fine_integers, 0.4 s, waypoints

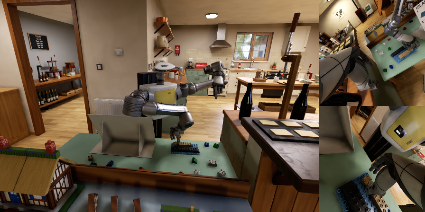R 396 -127 53, -4 8 -100, -97 23 6, 51, tips 13 17 134, 25 85 135, 6 85 135, -11 43 71. L 461 201 340, 0 0 -100, -71 71 0, 34, tips 13 -16 134, 16 -85 135, 7 -47 80, -11 -44 71. Base. Camera 1141 -847 637, -75 58 -30, 61 79 0
39561,-12696,5280,-19342,24516,1445,5138,1307,1704,13403,2548,8474,13522,630,8450,13529,-1076,4330,7090,46118,20079,34022,12053,-28985,38,3425,1290,-1574,13365,1636,-8549,13528,696,-4688,8029,-1103,-4381,7111,0,0,0

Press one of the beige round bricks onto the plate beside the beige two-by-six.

39510,-12677,3390,-19477,24259,2686,5115,1319,1740,13402,2566,8534,13522,626,8416,13509,-1055,4328,7085,46156,20001,34008,12054,-28989,12,3403,1301,-1554,13366,1637,-8564,13529,694,-4689,8038,-1106,-4410,7037,3,-4,-2
